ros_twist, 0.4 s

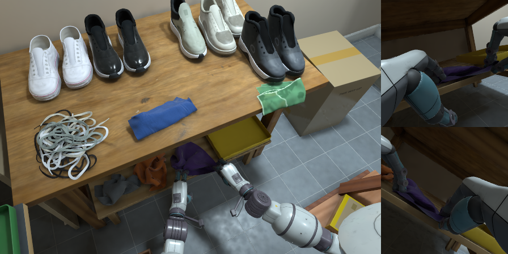R 744 -8 382, 69 8 -72, 72 7 69, 0, tips 21 49 154, 31 65 156, 6 64 154. L 747 147 355, 45 -49 -75, -82 11 -57, 82, tips 21 -6 153, 30 -109 155, 6 -108 155. Base. Camera 342 345 1495, 50 -25 -83, -43 -90 1

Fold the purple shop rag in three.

right_twist: {linear: {x: -0.012, y: -0.048, z: 0.010}, angular: {x: 0.00, y: 0.00, z: 0.00}}
right_gripper: {position: 0.000}
right_thumb: {thumb_x: 0.000, thumb_y: 0.000, thumb_z: 0.000}
right_index: {index_x: 0.000, index_y: 0.000, index_z: 0.000}
right_middle: {middle_x: 0.000, middle_y: 0.000, middle_z: 0.000}
left_twist: {linear: {x: 0.001, y: 0.000, z: 0.001}, angular: {x: 0.00, y: 0.00, z: 0.00}}
left_gripper: {position: 0.078}
left_thumb: {thumb_x: 0.000, thumb_y: 0.000, thumb_z: 0.000}
left_index: {index_x: 0.000, index_y: 0.000, index_z: 0.000}
left_middle: {middle_x: 0.000, middle_y: -0.004, middle_z: 0.000}
cmd_vel: {linear: {x: 0.000, y: 0.000}, angular: {z: 0.000}}
